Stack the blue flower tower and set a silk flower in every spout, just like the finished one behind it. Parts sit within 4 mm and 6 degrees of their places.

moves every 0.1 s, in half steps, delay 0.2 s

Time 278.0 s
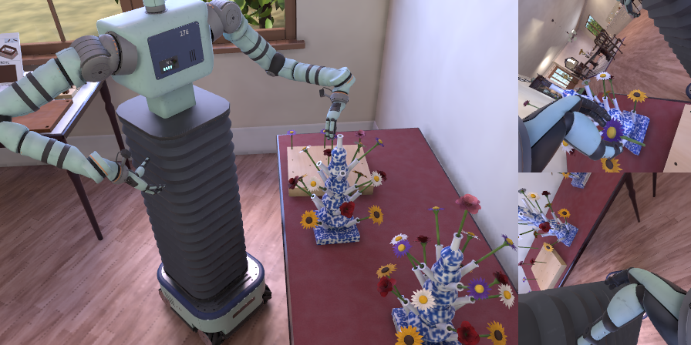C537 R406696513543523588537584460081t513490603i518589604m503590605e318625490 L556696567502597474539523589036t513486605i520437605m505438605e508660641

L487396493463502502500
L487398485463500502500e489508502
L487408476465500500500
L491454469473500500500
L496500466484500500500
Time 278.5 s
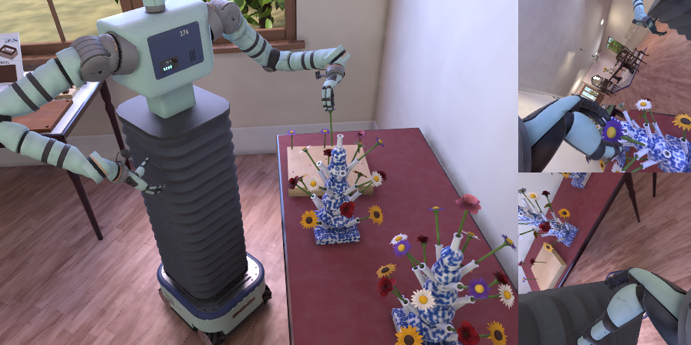C537 R406696514543523588537584460081t513490603i518589604m503590605e318625490 L552668564503583444540550577036t513486605i520437605m505438605e505660644

L500514475
L503506488496500501500
hold
hold
hold
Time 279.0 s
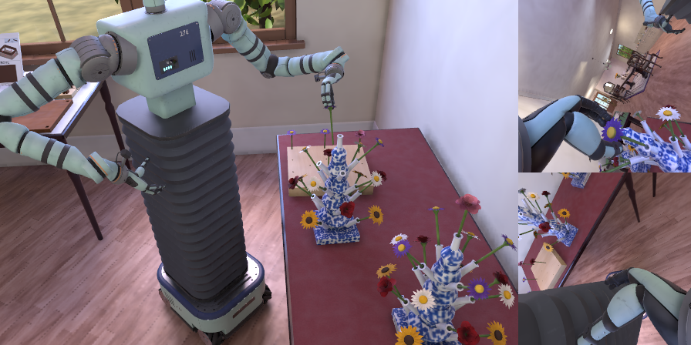C537 R407696513543523588537584460081t513490603i518589604m503590605e318625490 L552666557503577436540558571036t513486605i520437605m505438605e504664639

hold
hold
L498498500
Lt500486497
hold
hold
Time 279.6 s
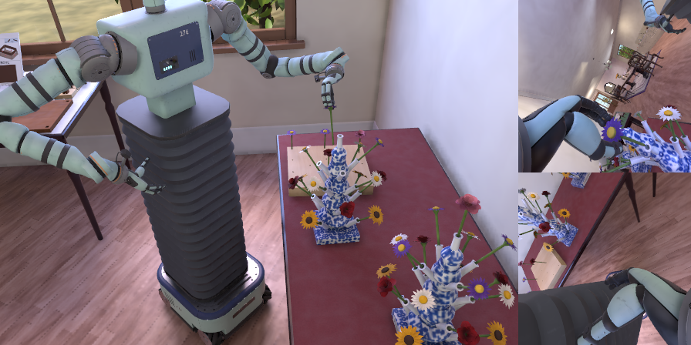C537 R406696513543523588537584460081t513490603i518589604m503590605e318625490 L551666557503576435540558571036t513486605i520437605m505438605e504664639

L499500498500500498500
L499504494
L501510488
L500516484498498500500
L501522478
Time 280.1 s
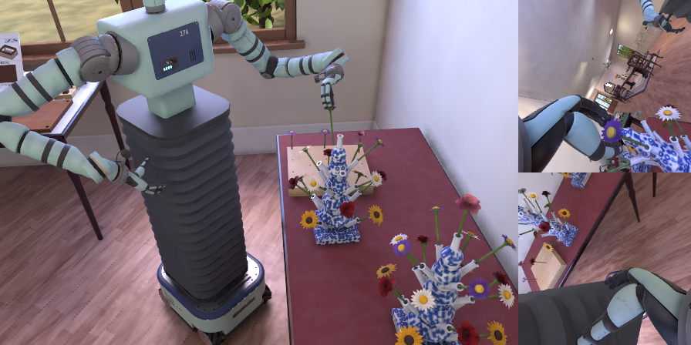C537 R406696513543523588537584460081t513490603i518589604m503590605e318625490 L551667556504576435540558571036t512486604i520437605m505438605e504664638

L500526475
L500526475
L501524480
L501516486
L500508492
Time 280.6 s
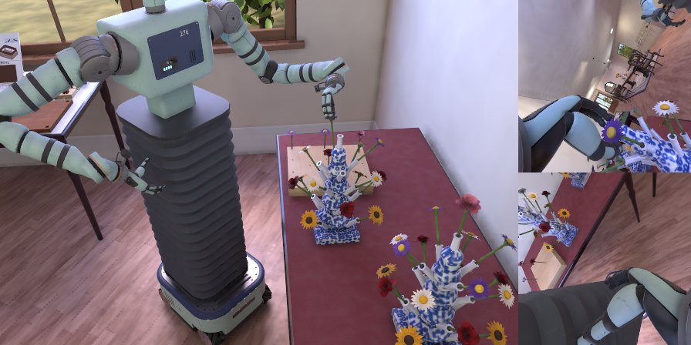C537 R406696513543523588537584460081t513490603i518589604m503590605e318625490 L552674550504576435540559571036t512486604i520437605m505438605e503667632

L499504496
L500500498
hold
L500498500
hold
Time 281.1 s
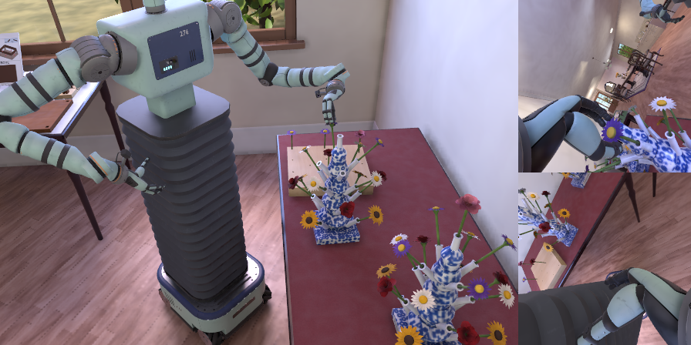C537 R406696513543523588537584460081t513490603i518589604m503590605e318625490 L552677548505576435540558571036t512486604i520437605m505438605e502668631

hold
L500498502501498502500t500489499i500505499m500505499
L500498502501496502500t500496500i500502500m500502500
Lt500501500i500499500m500499500
L500496500t500501500i500498500
Lt500502500i500498500m500498500
Lt500502500i500497500m500497500
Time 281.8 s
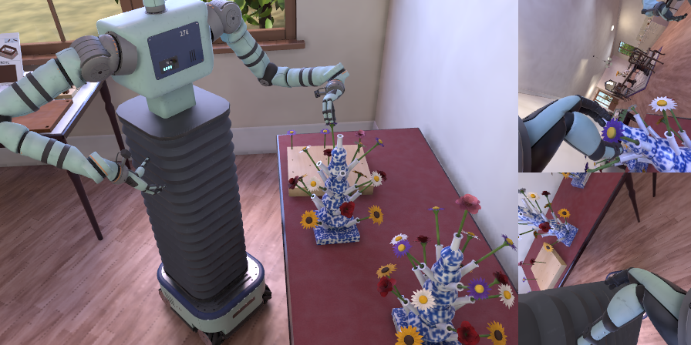C537 R406696513543523588537584460081t513490603i518589604m503590605e318625490 L552677548505576436538558572039t512488605i520436605m505437606e502668631

L500498500t500505500i500494500m500493500
Lt500510500i500489500m500489500
Li500490500m500490500
hold
hold
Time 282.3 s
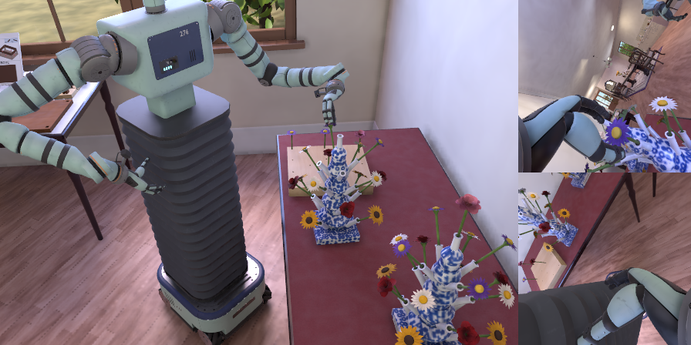C537 R406696513543523588537584460081t513490603i518589604m503590605e318625490 L552677548505576435538558572057t512496605i520426606m505426606e502668631

hold
L500496502
L500488508
L500476518
L498464534502502500500
L494460550506506499500
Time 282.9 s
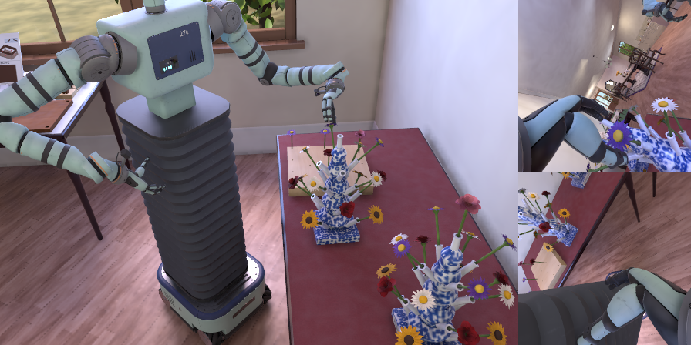C537 R407696513543523588537584460081t513490603i518589604m503590605e318625490 L552675549505576436538558572063t512499605i520424605m505424605e502668632

L487478573513510499500
L479502590517514496500
L474522594519516496500e485472564
L472532592521518497500e480474559
L471540590521518497500
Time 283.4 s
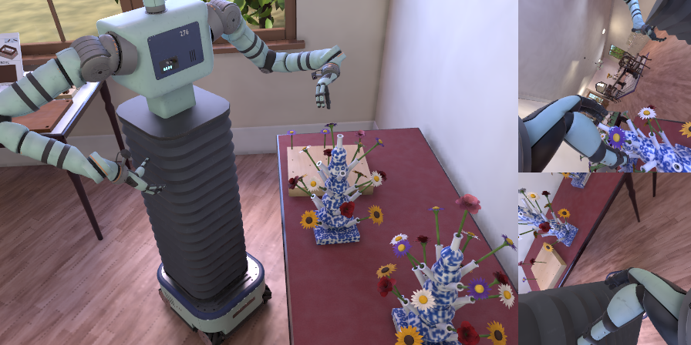C537 R407696513543523588537584460081t513490603i518589604m503590605e318625490 L547672571501584445546548575063t512499605i520424605m505424605e501660650

L471546588522518495500
L472548586524516495500
L472550584523516497500
L472552584521518497500
L470554583522518495500
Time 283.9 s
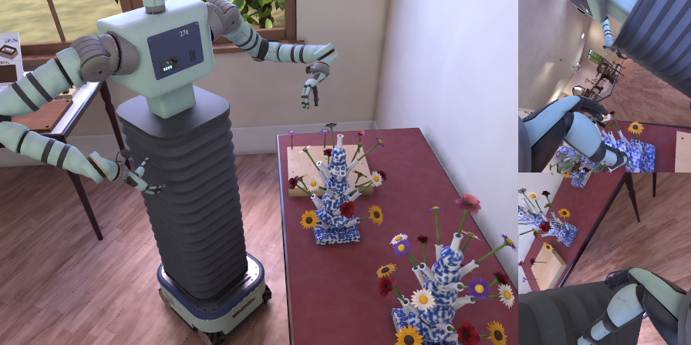C537 R406696514543523588537584460081t513490603i518589604m503590605e318625490 L539684593498592461558532575063t512499605i520424605m505424605e495654661

L471554581524516495500e472488524
L471556579524516495500
L471560579524516495500
L472564578523516497500
L475568570521516497500
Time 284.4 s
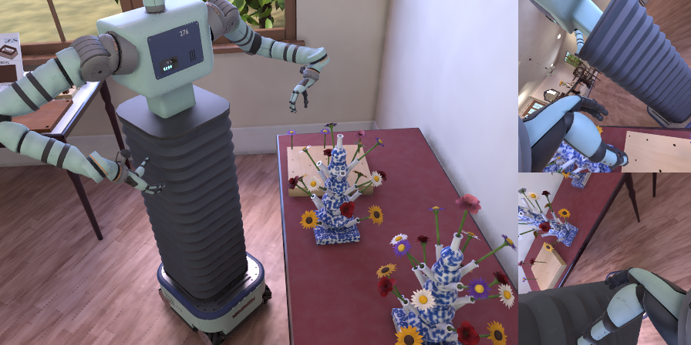C537 R406696514543523588537584460081t513490603i518589604m503590605e318625490 L529701618498599483571513569063t512499605i520424605m505424605e486649670

L479570563522516495500
L485564540517512496500e483526486
L492550517511508498500e490528479
L497530503506504499500
L500512500
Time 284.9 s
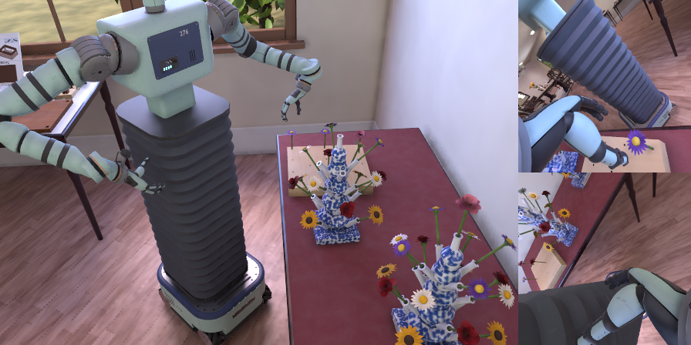C537 R406696514543523588537584460081t513490603i518589604m503590605e318625490 L524719632499600498579502561063t512499605i520423605m505424605e481654668

hold
hold
hold
L500520498t500495500i500505500m500505500
L501542496502500499500
L503550497m500505500
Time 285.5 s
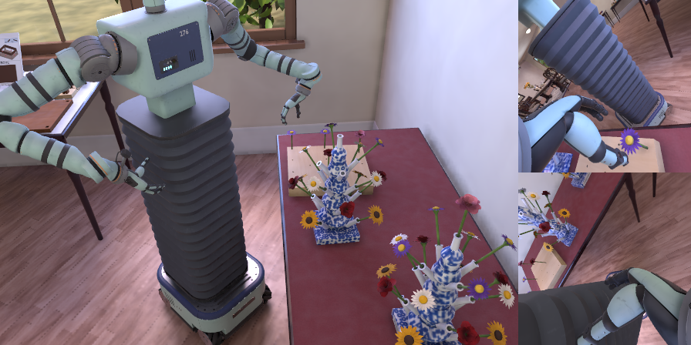C537 R406696514543523588537584460081t513490603i518589604m503590605e318625490 L524721632499600500580501560063t512499605i520424605m505424605e481656666

L502548499t500499500i499500500m500501500
L500538498t500496500i500502500m500502500
L500526498t500499500
L500516500t500497500
L500508500t501492500i500504500m500505499
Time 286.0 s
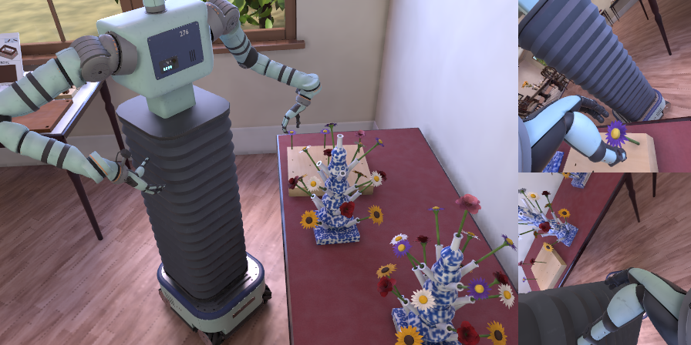C537 R406696514543523588537584460081t513490603i518589604m503590605e318625490 L524734632500600500580500560052t512493605i520428605m505429606e482662659

Lt500499500i500501500m500500499
Lm500499500
Li500498500
hold
Lt500497500i500503500m500503500
